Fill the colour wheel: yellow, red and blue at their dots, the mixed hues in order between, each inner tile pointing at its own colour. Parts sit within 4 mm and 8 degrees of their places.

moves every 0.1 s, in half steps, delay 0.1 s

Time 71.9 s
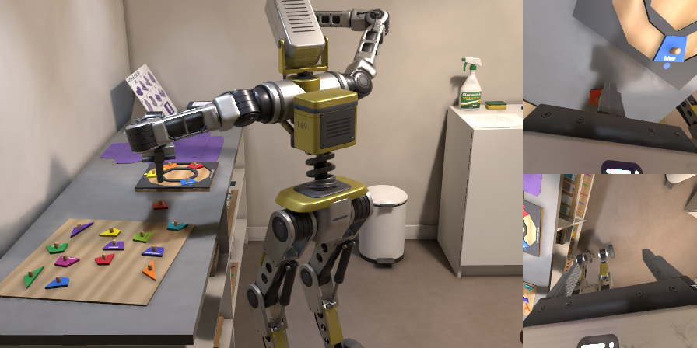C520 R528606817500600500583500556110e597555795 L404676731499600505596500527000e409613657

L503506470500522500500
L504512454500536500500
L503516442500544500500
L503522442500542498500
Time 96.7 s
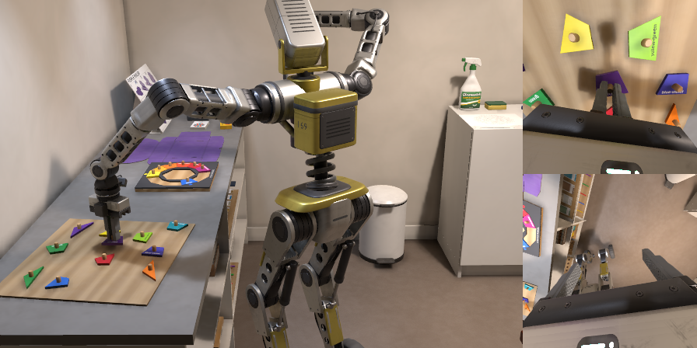C520 R528606817500600500583500556110e597555795 L385682638500600500588500452011e435579624

L509468537500494500500
L514482562500492500500e500490504
L520492586500492500500e489496509
L525496605500490500500e478500516
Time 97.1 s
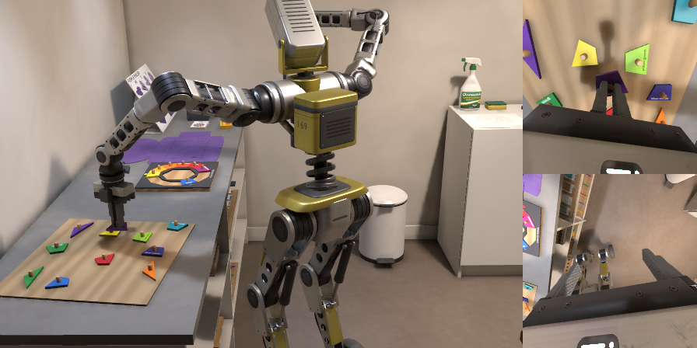C520 R528606817500600500583500556110e597555795 L387676649500600500590500456011e437575624

L532500613500488500500e470508521
L534500618500486500500e466520521
L535500620500484498500
L535500620500480498500
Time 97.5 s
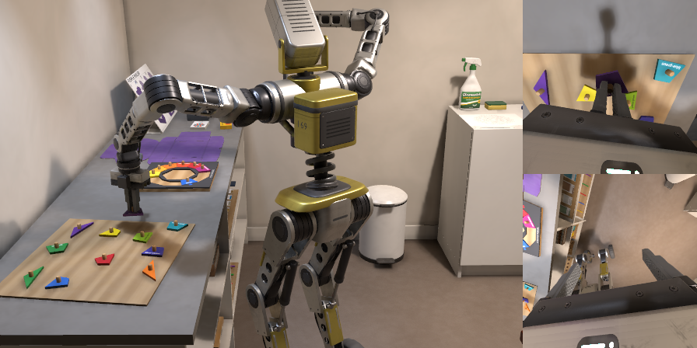C520 R528607817500600500583500556110e597555796 L393676671500600499593500463011e430577628

L537500618502476500500
L539500618502472500500
L540500616500470500500
L542500616500466500500
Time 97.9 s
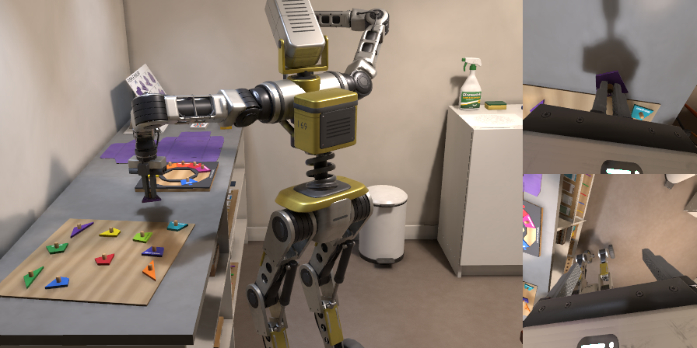C520 R528606817500600500583500556110e597555796 L402676697500600500598500480011e420590635

L544500616500462500500
L544500616500460500500
L546500615500456500500
L548500615500452500500e486580615
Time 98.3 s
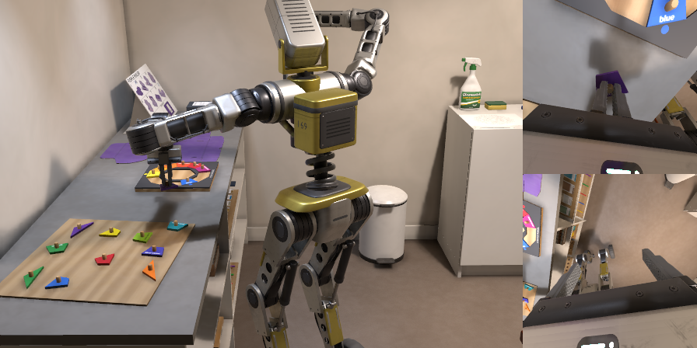C520 R528606817500600500583500556110e597555796 L412676726501600500599500512011e411613652

L550500615500450502500e495566620
L552500615502446502500e507556623
L554500613502442500500e517546622
L554500609500440500500
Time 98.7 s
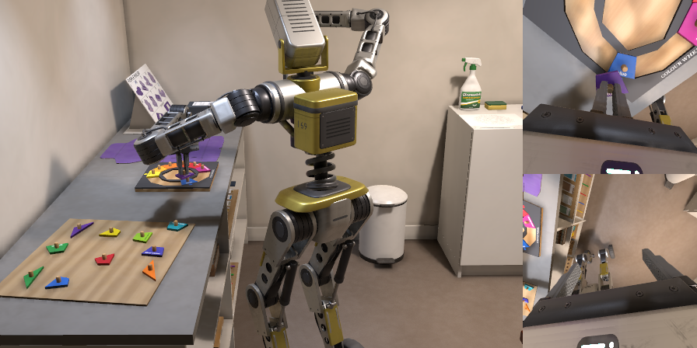C520 R528606817500600500583500556110e597555795 L422676749500600500589500545011e410629678

L551502601500442500500
L546502589502446500500
L536504568502456500500
L524510546502468500500
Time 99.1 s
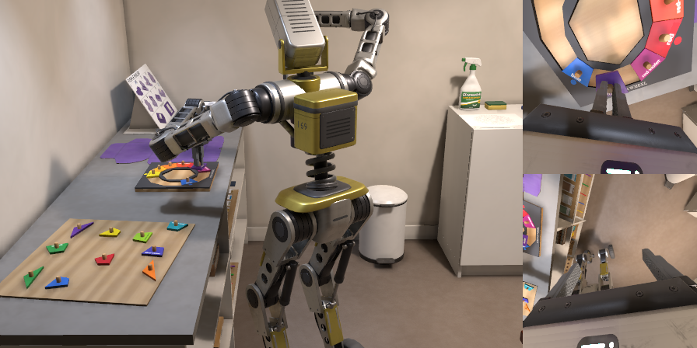C520 R528606817500600500583500556110e597555795 L434676773500600500558500581011e417635703

L514518527502482500500
L507524513502492500500
L504526504
L500522500
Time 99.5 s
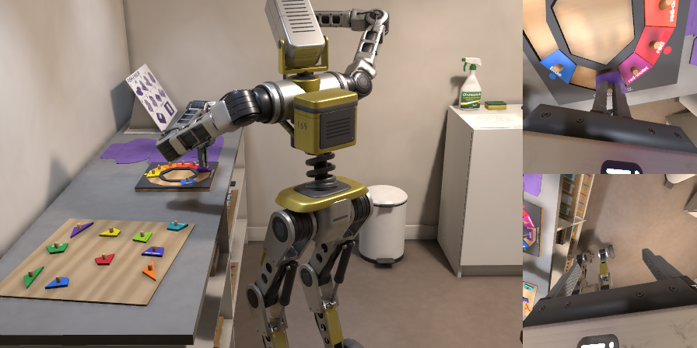C520 R528606817500600500583500556110e597555795 L437681778500600500548500588011e421637709

L500512498500500500500
hold
L500500500
hold
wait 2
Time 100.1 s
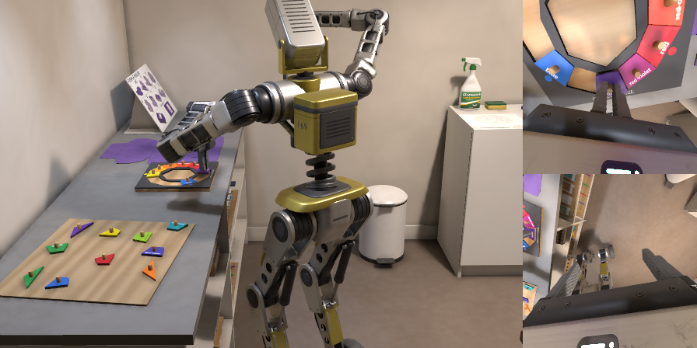C520 R528606817500600500583500556110e597555795 L437683778500600500548500588011e421638708

hold
L498504500
L498508502
L500512500
L500514500
L500512500
